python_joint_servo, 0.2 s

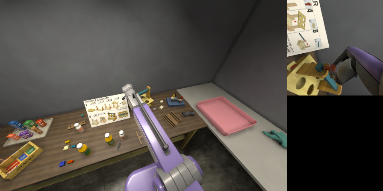R joints -8 94 80 -25 -49 -13, 750 27 282, 22 -51 -83, 94 33 5, 3, tips 15 30 121, 16 64 122, 7 32 70, -8 28 64, -17 31 56. Torso joints 691. Base. Camera 36 145 897, 70 -23 -67, -31 -95 0
arm.servo_j([-0.143, 1.644, 0.080, -0.429, -0.848, -0.233])
arm.gripper.move(0.003)
arm.move_thumb(0.015, 0.030, 0.121)
arm.move_index(0.016, 0.064, 0.122)
arm.move_middle(0.007, 0.032, 0.070)
arm.move_ring(-0.008, 0.028, 0.064)
arm.move_little(-0.017, 0.031, 0.056)
torso.move(0.691)
base.move(0.000, 0.000, 0.000)

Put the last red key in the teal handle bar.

arm.servo_j([-0.134, 1.626, 0.070, -0.430, -0.787, -0.220])
arm.gripper.move(0.000)
arm.move_thumb(0.019, 0.062, 0.106)
arm.move_index(0.022, 0.030, 0.108)
arm.move_ring(-0.009, 0.029, 0.063)
arm.move_little(-0.017, 0.031, 0.057)
